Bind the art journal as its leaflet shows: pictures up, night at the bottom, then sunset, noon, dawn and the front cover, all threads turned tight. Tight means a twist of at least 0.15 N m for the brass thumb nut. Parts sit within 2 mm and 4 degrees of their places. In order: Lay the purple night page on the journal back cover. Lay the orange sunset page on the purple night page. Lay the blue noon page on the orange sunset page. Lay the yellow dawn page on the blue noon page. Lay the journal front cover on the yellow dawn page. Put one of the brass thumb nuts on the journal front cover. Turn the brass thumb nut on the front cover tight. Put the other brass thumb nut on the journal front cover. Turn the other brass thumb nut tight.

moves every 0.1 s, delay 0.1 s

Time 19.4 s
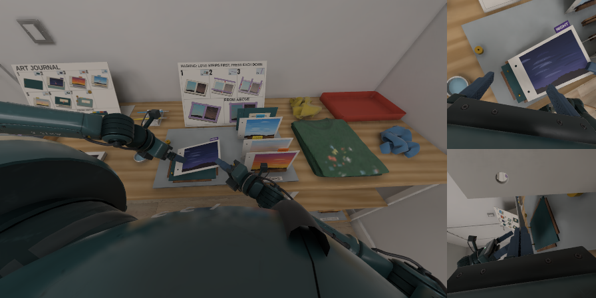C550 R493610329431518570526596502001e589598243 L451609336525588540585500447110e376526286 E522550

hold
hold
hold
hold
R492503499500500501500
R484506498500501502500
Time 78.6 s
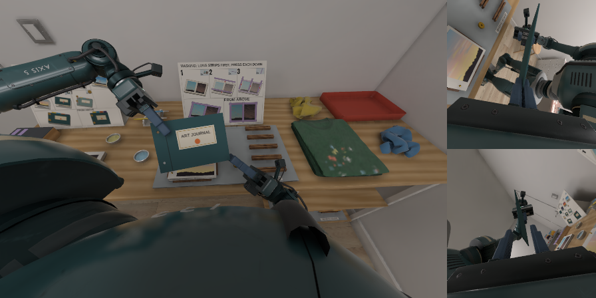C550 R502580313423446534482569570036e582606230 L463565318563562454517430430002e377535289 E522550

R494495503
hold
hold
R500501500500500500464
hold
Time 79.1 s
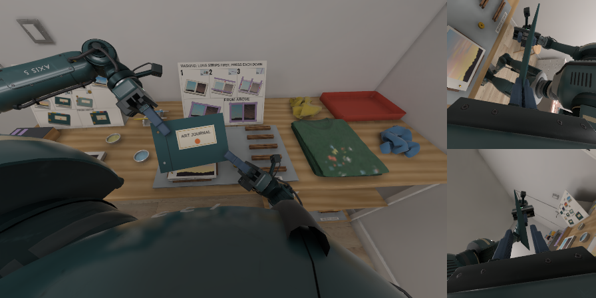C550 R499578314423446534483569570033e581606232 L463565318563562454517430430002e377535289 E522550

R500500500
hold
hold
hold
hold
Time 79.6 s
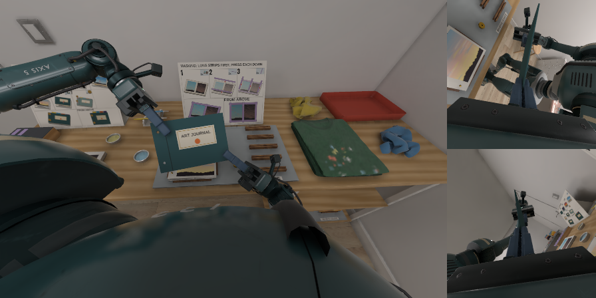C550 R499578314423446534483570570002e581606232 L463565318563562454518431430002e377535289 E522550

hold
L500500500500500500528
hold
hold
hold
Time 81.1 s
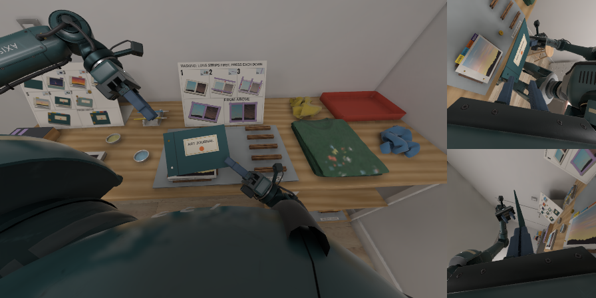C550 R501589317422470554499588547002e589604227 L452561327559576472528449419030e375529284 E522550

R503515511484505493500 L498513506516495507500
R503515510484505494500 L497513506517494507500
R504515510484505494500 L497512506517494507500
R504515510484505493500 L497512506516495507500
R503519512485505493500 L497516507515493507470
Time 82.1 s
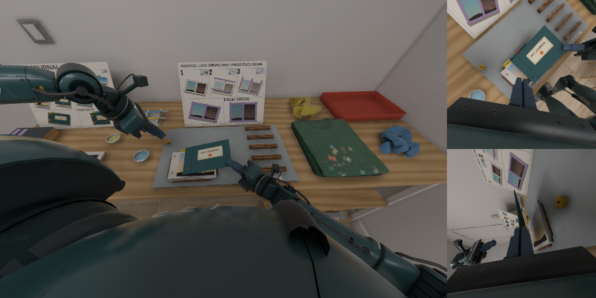C550 R502611330430515570522598501002e596595241 L449590335535589531566500425000e374515274 E522550

L497551505501481500500
R500500500 L497551505500481500500
L498548505500483500500
L498543504501487500500
L498536502501492501500
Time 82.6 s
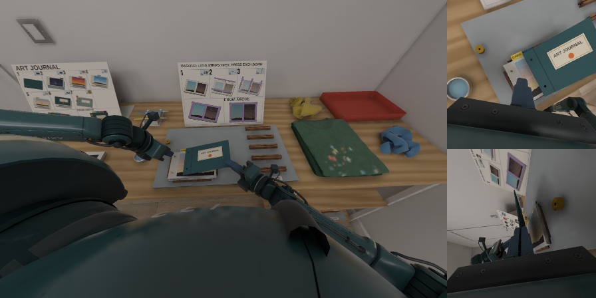C550 R502611330430515570522598501002e595595241 L448614337526588540584499446000e375530285 E522550

L499528500
L499518500
L500508500500500500500
L500502500
hold
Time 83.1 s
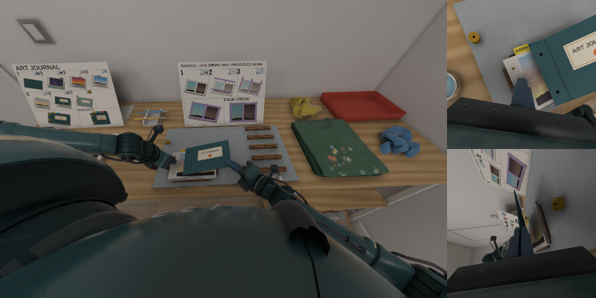C550 R502611330430515570522598501002e595595241 L448622337524588540586500449000e376536287 E522550

hold
L500501500
L500503500
L500504500
L500504500
L500503500
L500500500
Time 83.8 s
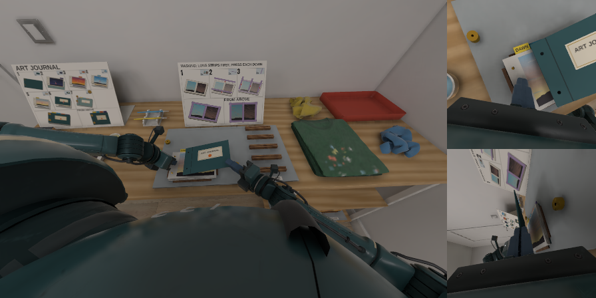C550 R502611330430515570521598501002e595595241 L448624338524588541586500449000e376537288 E522550

hold
hold
hold
hold
hold
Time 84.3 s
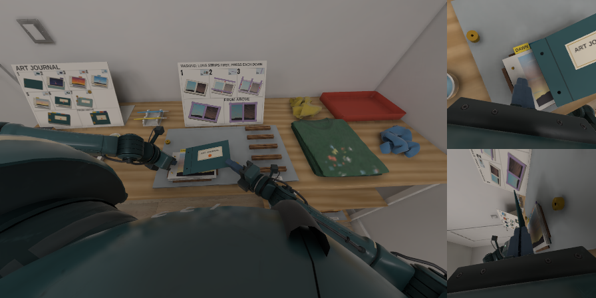C550 R502611330430515570522598501002e595595241 L448624338524588540586500449000e376537288 E522550

hold
hold
L499501500
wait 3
L499501500
hold
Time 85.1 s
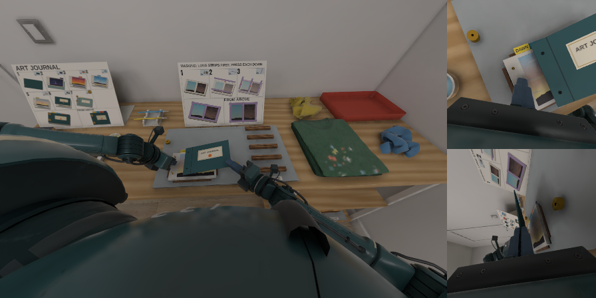C550 R502611330430515570522598501002e595595241 L447624338524588540586500449000e376537288 E522550

L500501500
L500502500
hold
L500502499
hold
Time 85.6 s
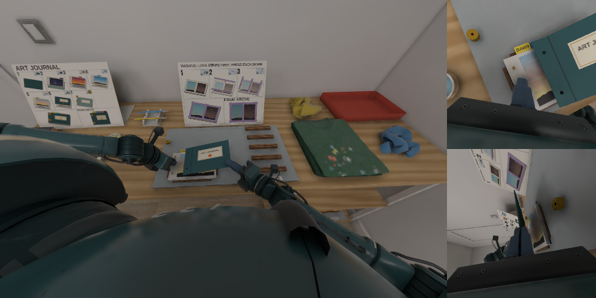C550 R502611330430515570522598501002e595595241 L447625337524588540586500449000e376538288 E522550

L500502500
L500502500
L500502500
hold
L500503500
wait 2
L500496500
L500489500500500500540
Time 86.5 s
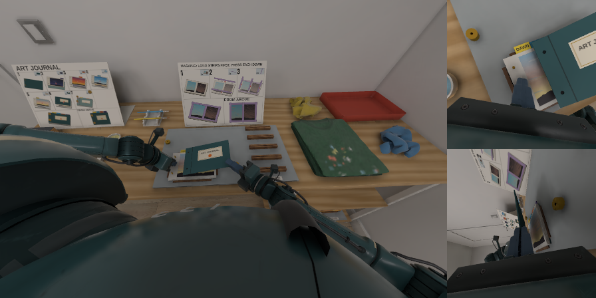C550 R502611330430515570522598501002e595595241 L447625337524588540586500449000e376537288 E522550

L502482500500500500540
R499500500 L504479499500500500540
R495500500 L505477498500500500540
R491501499 L506477497500500500540
R489501499 L505480498500500500540
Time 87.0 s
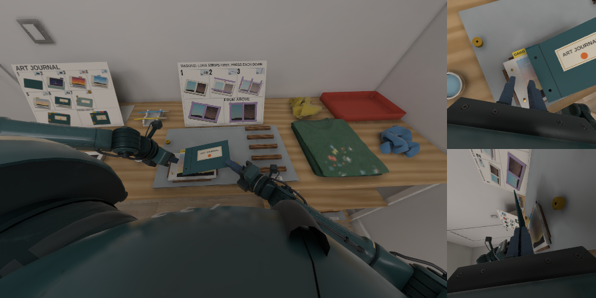C550 R501611330430515570521598501002e594596241 L449615337524588540586500449035e375532286 E522550

R489501499 L503486498500500500540
R490501499 L502493499500500500540
R491501499 L501498500500500500540
R495500500 L500500500500500500540
L500500500500500500534
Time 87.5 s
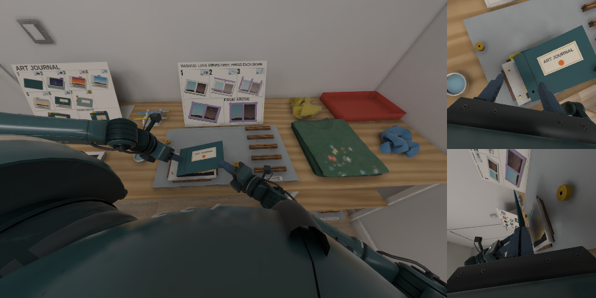C550 R496612329430515570522598501002e590598242 L450609336524588540586500449080e375530285 E522550

hold
hold
hold
hold
R491502499
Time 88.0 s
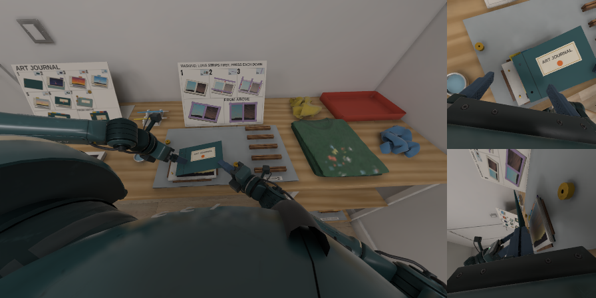C550 R495612329430515570522598501002e590598242 L450609336524588540586500449110e375530285 E522550

R483504497499501501500
R482505497
R485505498499500501500
R490506498
R496506499
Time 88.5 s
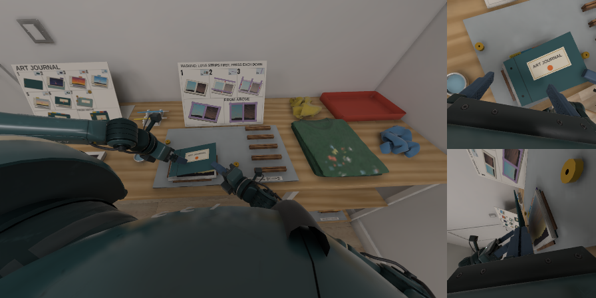C550 R488614328430515570520598499002e583602241 L450609336524588540586500449110e375530285 E522550

R499506500
R499506500
R500504499
hold
hold
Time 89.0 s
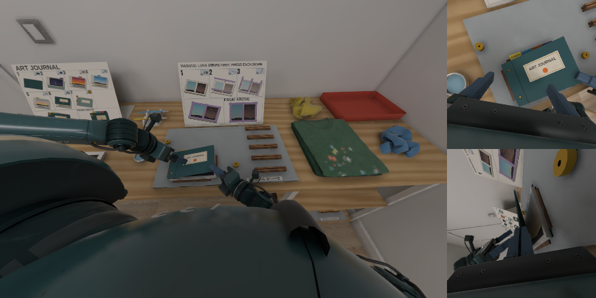C550 R487617328430515570520598499002e581603240 L450609336524588540586500449110e375530285 E522550

hold
hold
R500500500500500500540
R500500500500500500540
R500500500500500500540
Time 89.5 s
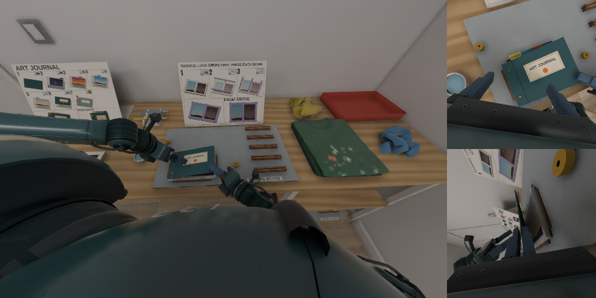C550 R487617328430515570520598499020e581603240 L450609336524588540586500449110e375530285 E522550

R500500500500500500539
hold
hold
hold
hold
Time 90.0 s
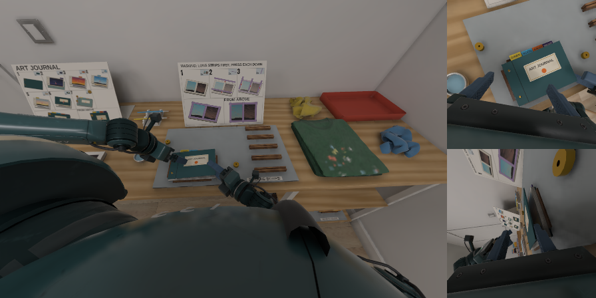C550 R487617328430515570520598499055e581603240 L450609336524588540586500449110e375530285 E522550

hold
hold
R507500502 L497500506498504502460
R515500503 L493499512497509504460
R518500504 L491498517496513506460
R517500501 L489498520495515507460
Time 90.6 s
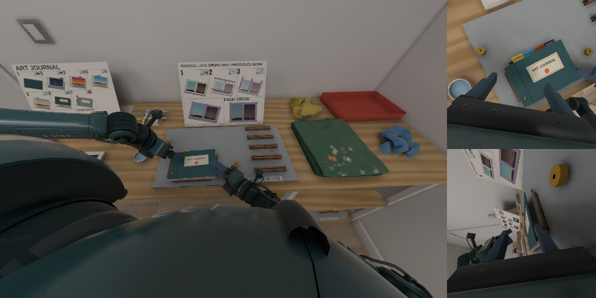C550 R493617329430515570520598499055e585602240 L447609342523592532577503437084e375531286 E522550

R514496491 L488498521495515507460
R512491480 L488498520495516508460
R518486473 L488499520495516508467
R525482471500500499500 L488501521495516508500
R530479473501500499500 L488503521495516508500
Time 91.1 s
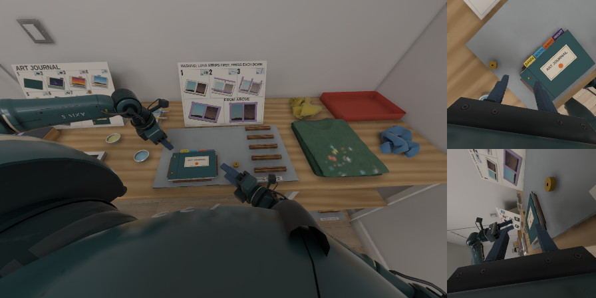C550 R504610317431516570521598499055e597598231 L440608353517597517554505416039e378541291 E522550

R533478476501500498500 L487506521495516508500
R535478477501499498500e536471480 L487509521495516508500
R535478477501499498500e535468478 L487512521495516508500
R533479477e530468475 L487515521495516508500
R531480479501500499500 L488515519495515507500
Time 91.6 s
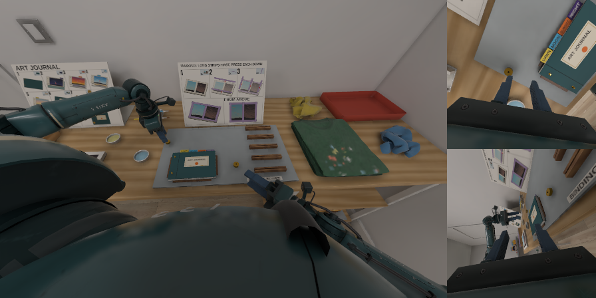C550 R523598304431517570525597501055e615582218 L433614365505600503526502403037e386553301 E522550

R525484484 L490513516497512506500
R517489489500499499500 L493509511498508504500
R509494494 L496504506499504502500
hold
hold
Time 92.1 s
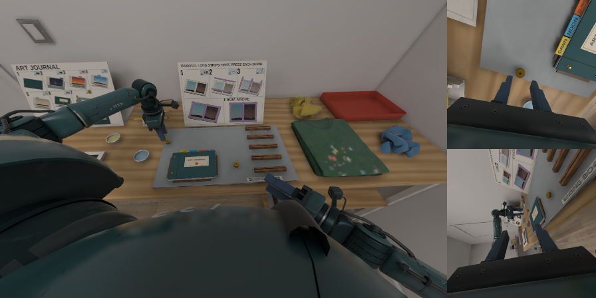C550 R529593299430518570526597501055e622573211 L430617369501600500516500401037e391557305 E522550

hold
L500501500
hold
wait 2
L501508502
L502516503
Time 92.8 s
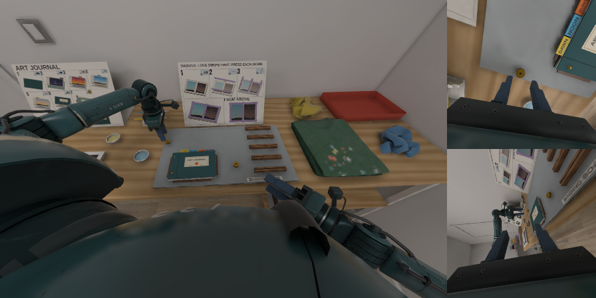C550 R529593299430518570526597501055e621573211 L430619369501600500516500401037e391558306 E522550

L502519502
L501518502
L500516501
L500514500
L500508499
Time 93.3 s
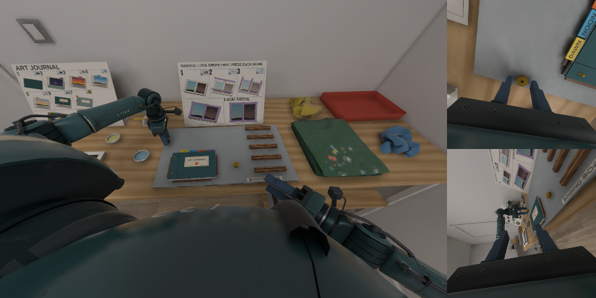C550 R529593299430518570526597501055e621573211 L431628370500600500516500401037e393562306 E522550

hold
hold
L500500500500500500463
hold
hold
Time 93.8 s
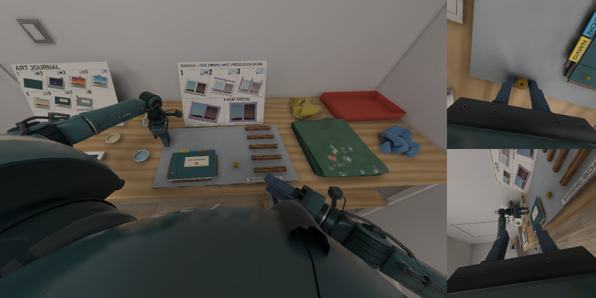C550 R529593299430518570526597501055e621573211 L431629370500600500516500401023e393562306 E522550

hold
hold
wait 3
L500486501
L501472499500498500500
L504469492500488501500
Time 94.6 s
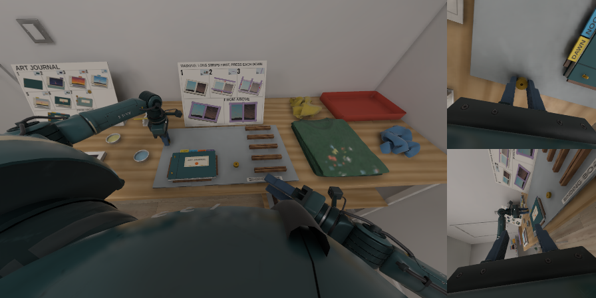C550 R529593299430518570526597501055e621573211 L431623370501600500517500401022e392560306 E522550

L508474485500478501500
L511485481500471500500
L512497477500467500500
L512503476500465500500
L512503477500464500500
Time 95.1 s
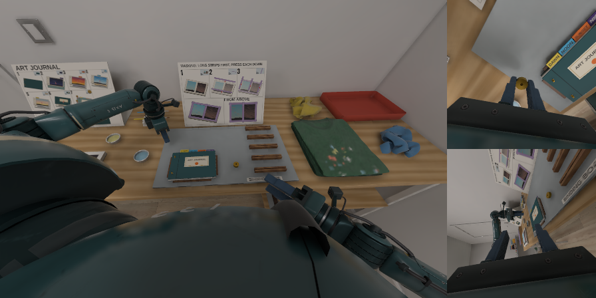C550 R529593299430518570526597501055e621573211 L436616360500600501561500420022e388556302 E522550

L513503476499465500500
L513502476499465500500
L512502477500465500500
L511502478500467500500
L509502483500474500500
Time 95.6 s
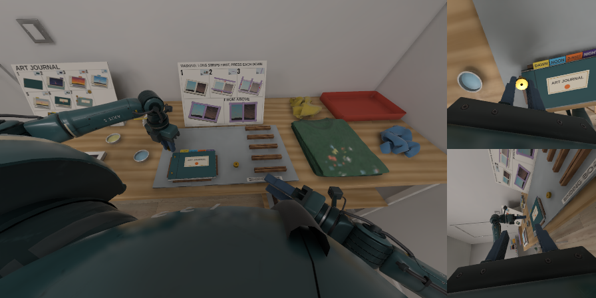C550 R529593299430518570526597501055e621573211 L443618347500600500597500475022e385556299 E522550

L507501488500481500500
L504501493500490500500
L501500498
hold
hold
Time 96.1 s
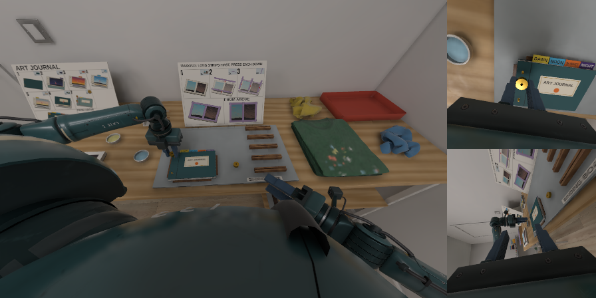C550 R529593299430518570526597501055e621573211 L445618343500600500600500498022e385556299 E522550

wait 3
L500501501
L500503503
L500504504
L501504504
L501504504
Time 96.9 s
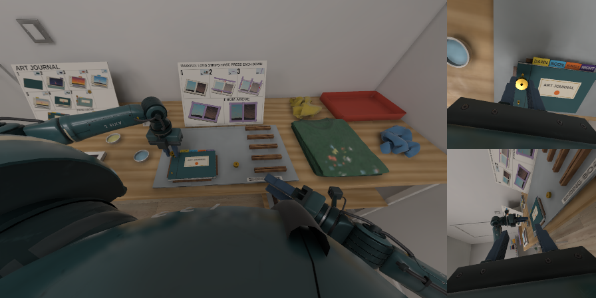C550 R529593299430518570526597501055e621573211 L446620344500600500600500498022e386557299 E522550

L500504504
L500504503
L500504503
L500504501
L500503499
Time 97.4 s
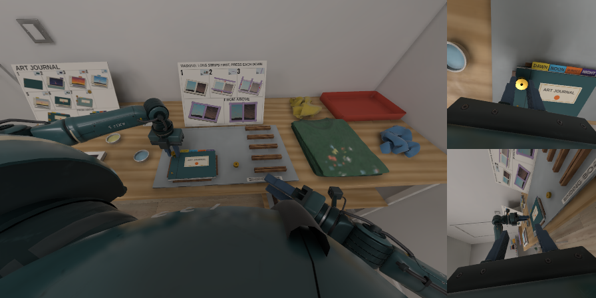C550 R529593299430518570526597501055e621573211 L446622346500600500600500498022e387559300 E522550

L500503498
L500503499
hold
L500503500
L500504500
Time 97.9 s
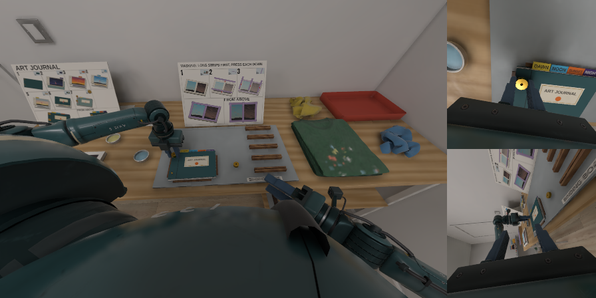C550 R529593299430518570526597501055e621573211 L446624346500600500600500498022e387559300 E522550

L500504500
hold
L500500500
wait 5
L500500500500510501500
L500500500500523501500
